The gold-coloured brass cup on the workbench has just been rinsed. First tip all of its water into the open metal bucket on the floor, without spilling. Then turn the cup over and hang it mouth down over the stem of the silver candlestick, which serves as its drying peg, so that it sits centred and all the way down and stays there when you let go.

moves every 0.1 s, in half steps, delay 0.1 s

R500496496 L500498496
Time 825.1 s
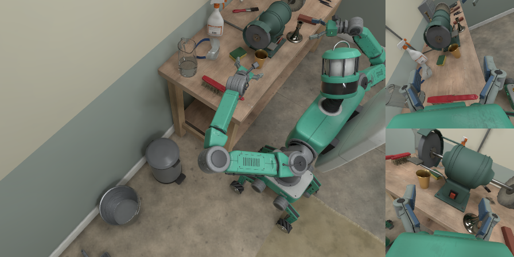C562 R657770551409530528529497596116e766806509 L561754469542539582581525447116e513744345

L504498490
L508496480500498498500
L517498464
L529502449500496496500
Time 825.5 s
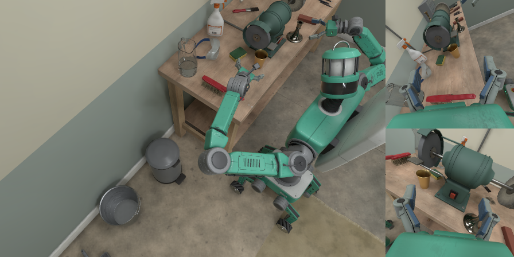C562 R656770551409530528528497596116e766806509 L562754467541538582582524448116e513744343

L541522461498494494500
L552546491496492492500
L546552517498494494500
L531540527498496496500
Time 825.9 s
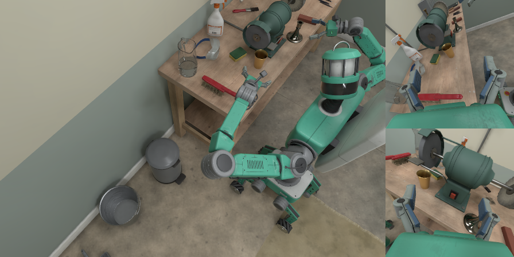C562 R656769550409530528529497596116e766806509 L572761462539538584585519451116e516739338

L519530530498496496500e527442543
L515528528498496496500e515468546
L517532530498496496500e483524554
L519544548498494494500e458576581
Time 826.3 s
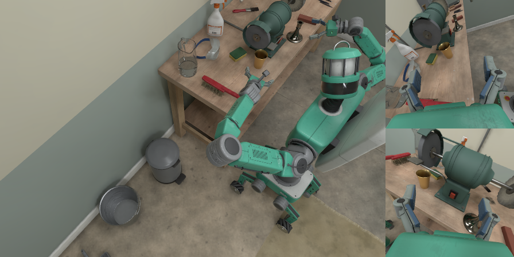C562 R657770551409530528529497596116e766806509 L576768469538538584587516453116e521728347

L520552568500492492500
L520554578500492492500
L520554580498492492500
L520552580498490492500
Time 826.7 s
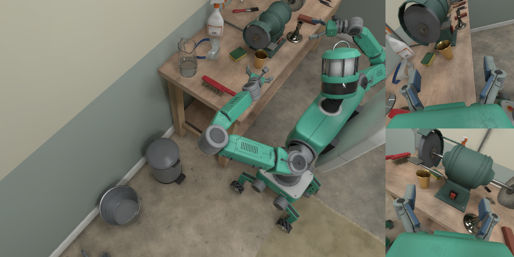C562 R656770551409530528529497596116e766806509 L581781484536538585590511457116e513745367

L518552580500490492500
L516552580500492492500
L514552578498492492500
L512544568498492494500
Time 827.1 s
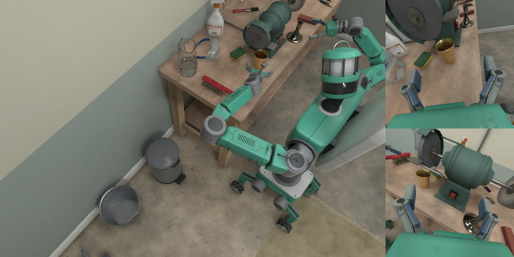C562 R656770551409530528529497596116e766806509 L585793503533537587593504463116e514761387

L509536556500494496500
R500496496 L505524538500496496500
L503512522500496498500
L500502508
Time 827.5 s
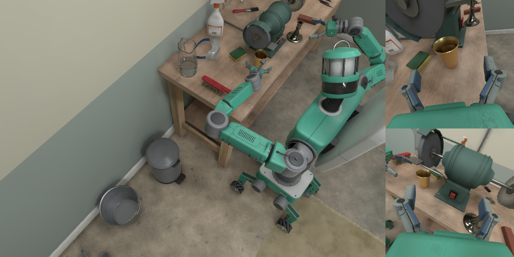C562 R657770551409530528529497596116e766806509 L587800514531537587594500466116e518770399

hold
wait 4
L500494496
L500494494
hold
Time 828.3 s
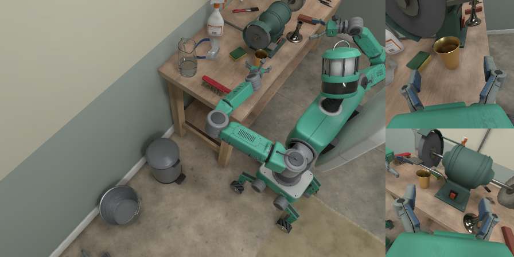C562 R657770551409530528528497596116e766806509 L587800515530537588594500467116e519771400

hold
hold
L504500508500502498500
L506506520
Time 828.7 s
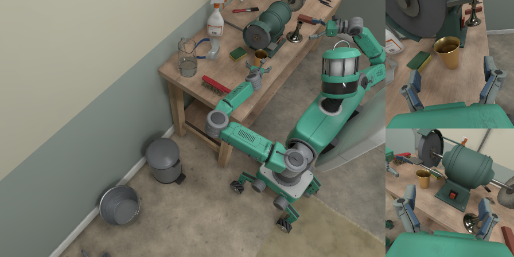C562 R657770551409530528528497596116e766806509 L587800515531537588594500467116e519771399

L509514536500504500500
L513520550500504500500
L519522562502504500500
L523524563
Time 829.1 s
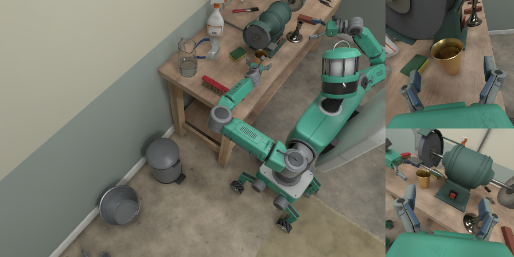C562 R657770551409530528529497596116e766806509 L589804524533537587593500464116e523771406

L519522554500502500500
L515514538
L511508526
L508506516
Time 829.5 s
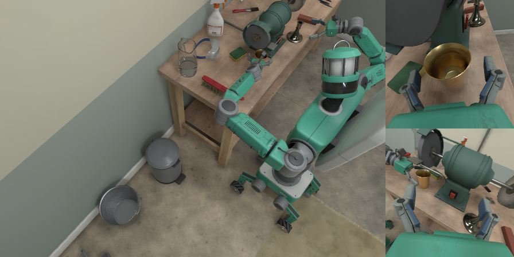C562 R657770551409530528529497596116e766806509 L593809536535537586593500463116e531772416

L504500506
hold
L500496496
L500496496500500500460
L500496498500500500460
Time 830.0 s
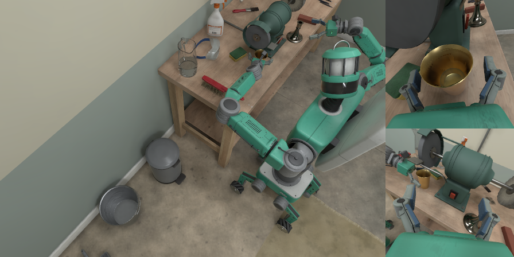C562 R657770551409530528529497596116e766806509 L594810537535537586593500463116e533773418

L500496498502500500460
hold
L500498496500500500460
L500496496500500500460
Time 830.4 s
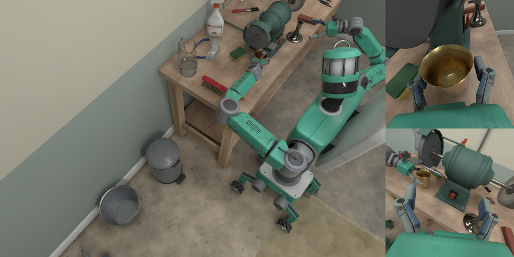C562 R657770551409530528528497596116e766806509 L594810538535536586593500463078e533774418

L502496496500500500460
L500496496500500500490
L500496496500500500490
L498490490500498500490
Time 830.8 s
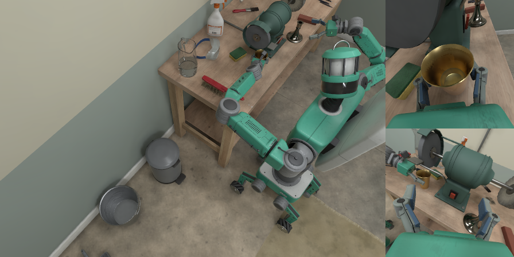C562 R657770551409530528528497596116e766806509 L594810538535537586593500463067e533773418

L494484482500496500500
L487482464500494500500
L479482446500490500500
L470476429502486500500
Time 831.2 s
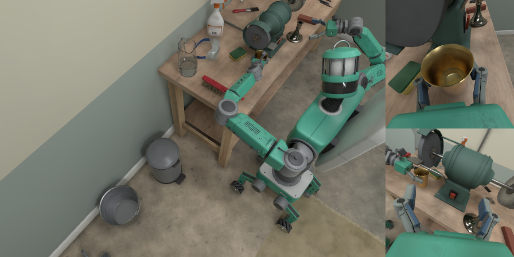C562 R657770551409530528528497596116e766806509 L592808534532537587594500466067e530774415

L464470419502482500500
L456460415500476500500
L450450417500472500500
L446442425500470500500
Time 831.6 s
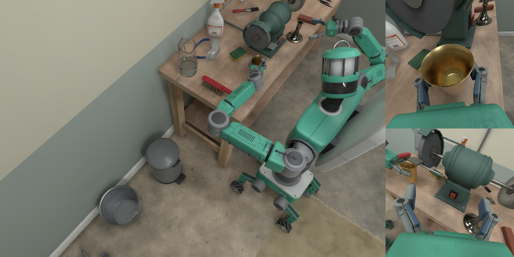C562 R656770551409530528528497596116e766806509 L584802518520537591598500479067e520778402

L444436433500468500500
L443430445500466500500
L443428459500468500500
L451436473500472500500e498462488
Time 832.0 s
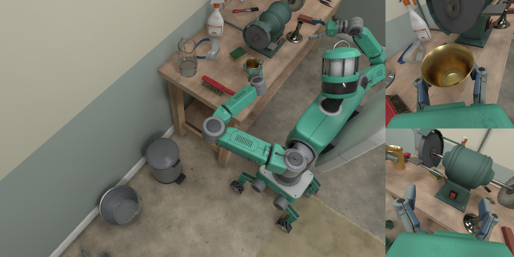C562 R656770551409530528528497596116e766806509 L572790503498536593600500503067e515772391

L460446483500476500500e502474498
L472460489500484500500e504480502
L482472492500490500500e504482502
hold
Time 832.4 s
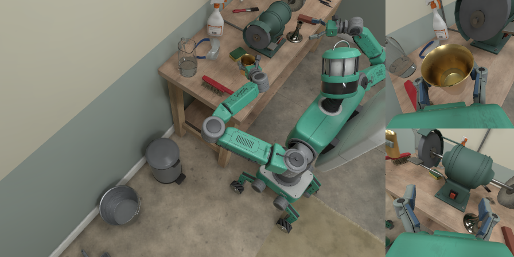C562 R657770551409530528529497596116e766806509 L563779499482537591598499519067e514765389

L498494496500498500500
hold
hold
hold
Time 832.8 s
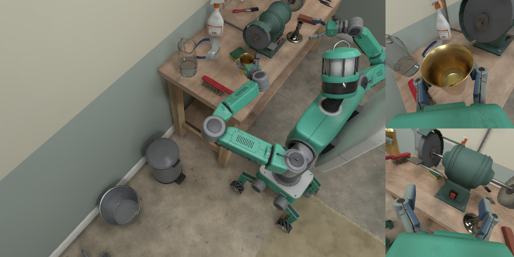C562 R657770551409530528529497596116e766806509 L562777499480537591598500522067e514764389

B500503500
B501509499
B502516498
B503522497
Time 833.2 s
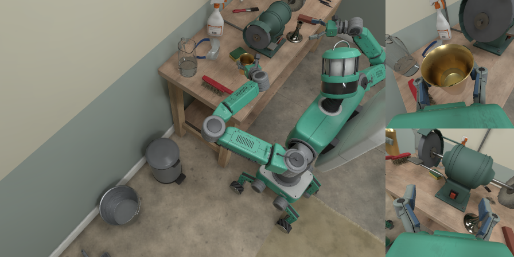C562 R656770550409530528529497596116e765806508 L562777499480537591598500522067e513764388

B504528496
B505534495
B505539495
B506544495
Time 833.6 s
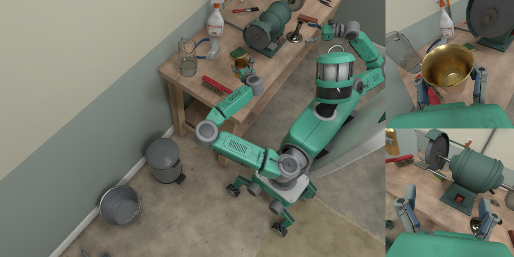C562 R648770542409530529530497595116e757806499 L553777492481537591598500521067e503764381

B506549494
B507553493
B508557492
B509561492
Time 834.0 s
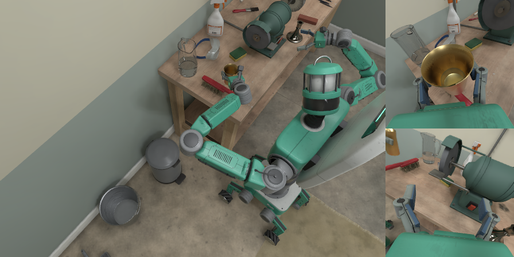C562 R635770528410530531531497595116e742806484 L539777479483537591598500519067e487764370

B508565492
B509567491
B509569491
B510571491
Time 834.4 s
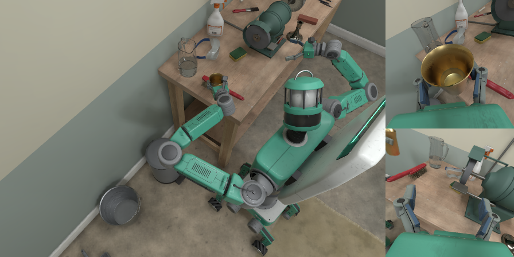C562 R616770510411530533534497594116e723806463 L519777464485537592599500516067e465764356

B510572491
B510572490
B510573490
B510572491
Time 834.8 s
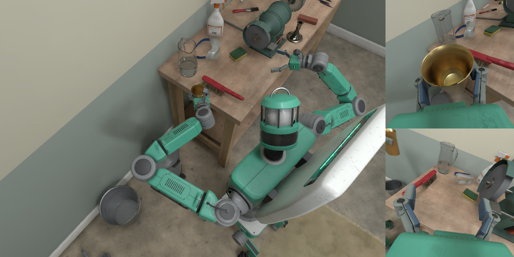C562 R595770491412530536537497593116e700806440 L496777448488537592599500513067e439764341

B509570491
B509568491
B509566491
B509563492
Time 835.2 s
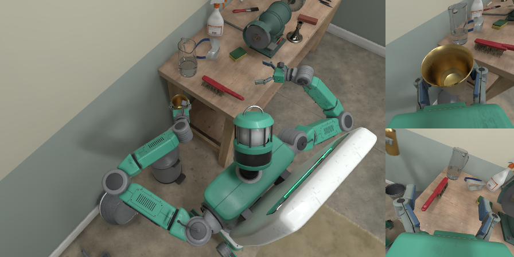C562 R573770472413530538539497592116e677806419 L474777432490537592599500511067e414764327

B508560493
B507556493
B507552493
B507548494
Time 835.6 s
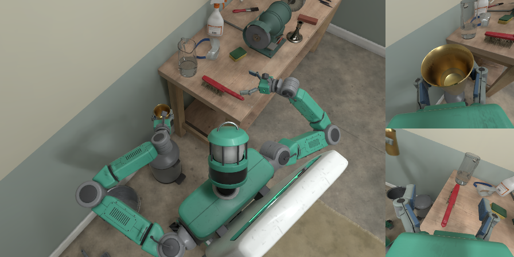C562 R554770457414530540541497591116e657807401 L454777419493537593600499508067e392764316

B506542494
B505537495
B504531496
B503526497
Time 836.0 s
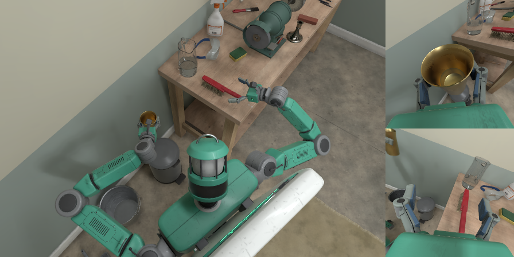C562 R540770446414530542543497590116e642807388 L439777410494537593600499506067e376764309

B502519498
B502513498
B501507499
hold
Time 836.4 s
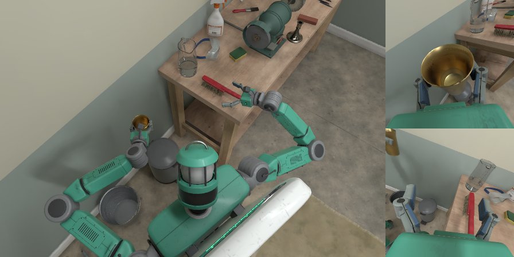C562 R534769441415530543544497590116e635807382 L432777405495537593600499506067e368764305

hold
hold
hold
hold
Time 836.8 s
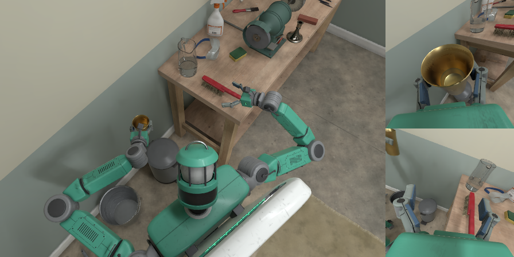C562 R534770441415530542544497590116e635807382 L433777405495537593600500506067e368764305

hold
L492504490
L484516486
L470534481
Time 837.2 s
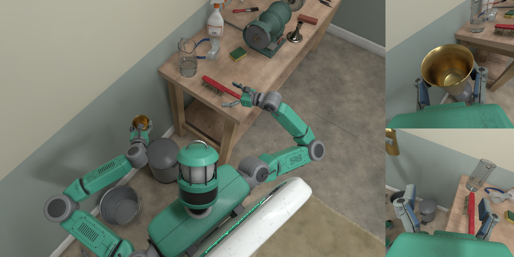C562 R534770441415530542544497590116e635806382 L432778405495537593600500506067e367764304

L457548475
L445560469500500502500
L439570465
L437576463
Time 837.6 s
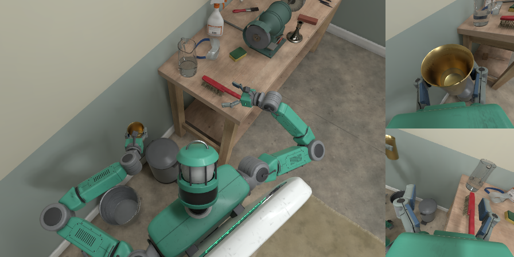C562 R534770441415530542544497590116e635806382 L423788400495537593600500506067e362771295

L437576461498498500500
L439574461498498502500
L439576463
L439578465498498502500
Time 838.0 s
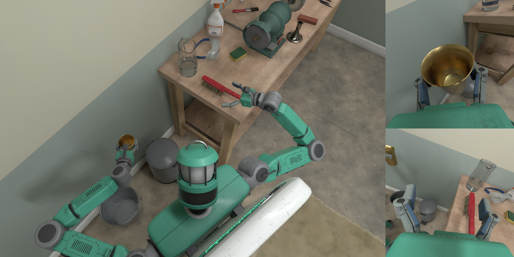C562 R534770441415530542544497590116e635806382 L410806393494537593600501506067e356782280

L439578463498496504500
L441578463498496504500
L441578463498496504500e501544444
L443580463498496504500
